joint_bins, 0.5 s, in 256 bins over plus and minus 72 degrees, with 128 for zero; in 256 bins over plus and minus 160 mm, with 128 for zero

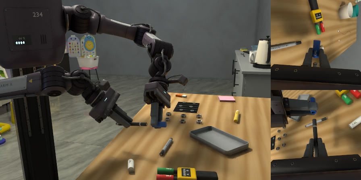R joints 39 5 -58 85 -41 -39 -92, 507 205 855, 36 64 -68, 49 -75 -45, 11. L joints 49 66 -60 95 -42 0 -45, 594 260 866, 51 -46 -73, 27 -72 64, 17. Torso joints 696. Camera 1213 -184 1178, -83 50 -26, 52 85 -3

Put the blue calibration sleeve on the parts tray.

136 121 122 119 121 122 124 0 143 122 124 108 100 127 117 0 128
